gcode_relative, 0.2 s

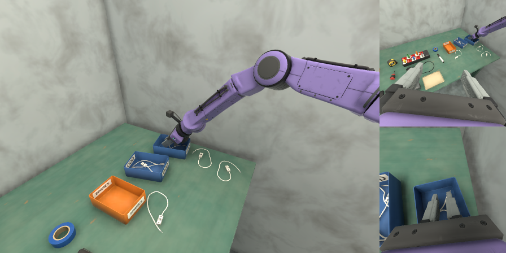R 491 -768 39, 53 -45 -72, -52 -84 14, 20. L 488 5 402, 40 -75 -52, -92 -36 -19, 94. Camera 516 -58 540, -16 -85 -51, -98 18 0

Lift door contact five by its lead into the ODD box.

T1 G91 G1 X-13.6 Y12.7 Z19.8
